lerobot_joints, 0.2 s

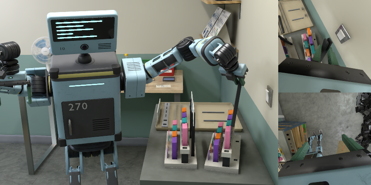R joints 133 56 -83 106 116 -115 57, 380 -299 410, 0 -1 -100, 0 -100 1, 110. L joints -14 127 20 67 -95 111 -67, 366 687 413, -41 54 -73, 79 61 1, 21. Torso joints 491. Base. Camera 1802 -26 833, -95 16 -28, 18 98 -3
{"right_j1.pos": 133.4, "right_j2.pos": 56.2, "right_j3.pos": -83.1, "right_j4.pos": 106.1, "right_j5.pos": 116.2, "right_j6.pos": -114.9, "right_j7.pos": 56.6, "right_grip.pos": 100, "left_j1.pos": -13.9, "left_j2.pos": 126.8, "left_j3.pos": 19.8, "left_j4.pos": 67.4, "left_j5.pos": -94.5, "left_j6.pos": 110.6, "left_j7.pos": -66.8, "left_grip.pos": 19, "t1.pos": 490.7, "forward.pos": 0.0, "left.pos": 0.0, "turn_left.pos": 0.0}

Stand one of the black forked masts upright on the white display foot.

{"right_j1.pos": 133.5, "right_j2.pos": 56.2, "right_j3.pos": -83.0, "right_j4.pos": 106.0, "right_j5.pos": 116.3, "right_j6.pos": -115.0, "right_j7.pos": 56.6, "right_grip.pos": 100, "left_j1.pos": -14.0, "left_j2.pos": 131.3, "left_j3.pos": 13.9, "left_j4.pos": 71.6, "left_j5.pos": -95.4, "left_j6.pos": 108.0, "left_j7.pos": -65.7, "left_grip.pos": 0, "t1.pos": 490.3, "forward.pos": 0.0, "left.pos": 0.0, "turn_left.pos": 0.0}
